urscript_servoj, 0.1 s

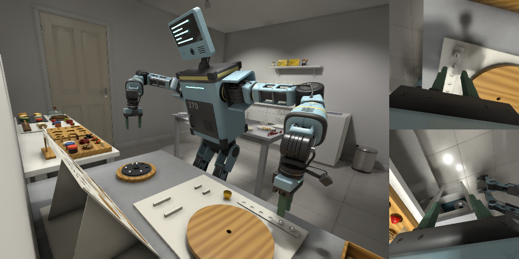R joints 129 56 -124 120 -89 69 150, 412 -281 937, 0 0 -100, -100 -1 0, 70. L joints 83 96 -89 85 95 -65 -98, 304 674 868, -1 0 -100, 100 7 -1, 33. Torso joints 461. Base. Camera 845 875 1237, -62 -75 -25, -78 62 5
servoj([2.2572, 0.9852, -2.1704, 2.0930, -1.5568, 1.2115, 2.6110]) # right
rq_move(93) # right
servoj([1.4510, 1.6814, -1.5531, 1.4905, 1.6601, -1.1420, -1.7066]) # left
rq_move(177) # left
set_torso([0.461])
set_base([0.000, 0.000, 0.0000])

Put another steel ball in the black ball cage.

servoj([2.2570, 0.9842, -2.1703, 2.0922, -1.5564, 1.2115, 2.6110]) # right
servoj([1.4188, 1.6492, -1.5832, 1.4548, 1.6734, -1.0811, -1.7168]) # left
